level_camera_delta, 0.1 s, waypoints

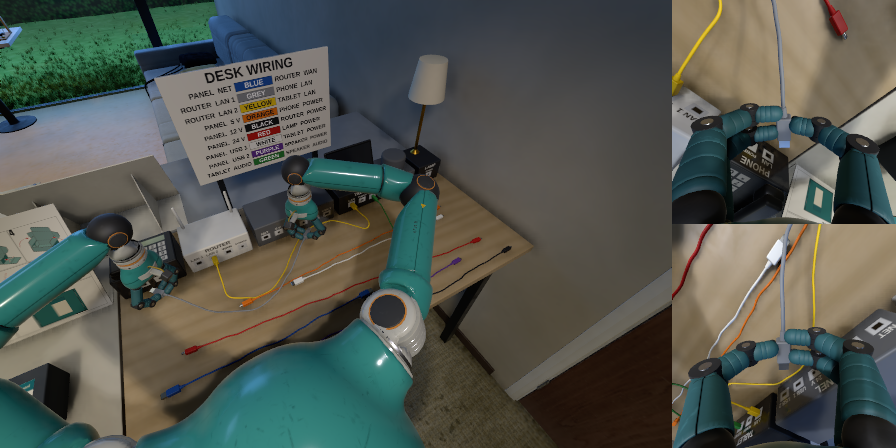R -99 656 578, 0 100 -1, -96 1 29, 7, tips 0 -14 129, 12 8 132, -12 12 130. L -442 655 389, 0 100 1, -35 0 -94, 7, tips 0 13 129, 12 -10 130, -12 -12 131. Base. Camera 754, -1 72 69, 100 1 0

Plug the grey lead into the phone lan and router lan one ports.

R444503481500476500493t500512492i500487492m500489494 L469503499501526501493t500483488i500513492m500516491 B500500500
